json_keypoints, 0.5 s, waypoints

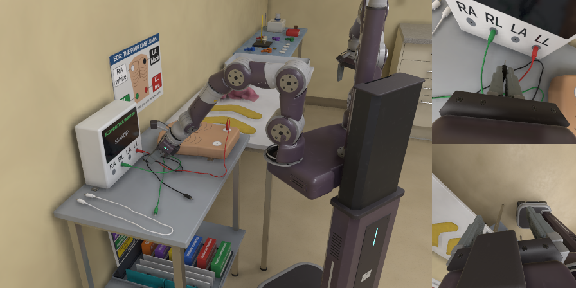R 339 -451 211, 10 -9 -99, -98 -16 -8, 94. L 449 488 63, 48 49 -73, 74 -67 3, 11. Base. Camera -763 977 805, 74 -48 -47, -54 -84 -1
{"right": {"points": [327.4, -440.5, 329.8, 394.9, -442.1, 215.4, 282.8, -460.6, 206.3]}, "left": {"points": [391.6, 428.9, 150.2, 460.2, 477.6, 63.2, 437.4, 498.3, 62.2]}, "base": [0.0, 0.0, 0.000]}

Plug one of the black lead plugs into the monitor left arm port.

{"right": {"points": [327.6, -440.1, 329.8, 395.1, -441.7, 215.4, 283.0, -460.2, 206.3]}, "left": {"points": [417.4, 460.5, 147.5, 490.0, 504.9, 62.3, 477.6, 520.7, 62.3]}, "base": [0.1, 0.1, 0.000]}
